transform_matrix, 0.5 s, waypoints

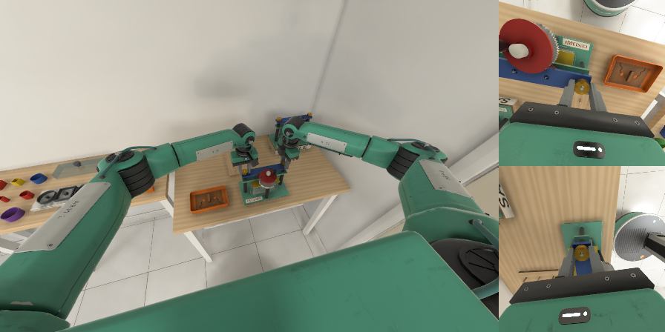R 621 -316 986, 0 1 -100, -99 -12 0, 27. L 618 -117 987, -1 0 -100, -5 100 0, 29. Base. Camera 133 -22 1585, 64 -16 -75, -24 -97 0
right matrix: 0.120 -0.993 0.000 0.621 -0.993 -0.120 0.010 -0.316 -0.010 -0.001 -1.000 0.986; gripper: 0.027
left matrix: -0.999 -0.051 -0.006 0.618 -0.051 0.999 0.000 -0.117 0.006 0.001 -1.000 0.987; gripper: 0.029
base: 0.000 0.000 0.000

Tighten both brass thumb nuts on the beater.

right matrix: -0.508 -0.861 -0.006 0.621 -0.861 0.508 0.011 -0.317 -0.007 0.011 -1.000 0.986; gripper: 0.000
left matrix: -0.826 0.563 -0.005 0.617 0.563 0.827 0.005 -0.116 0.007 0.001 -1.000 0.987; gripper: 0.019
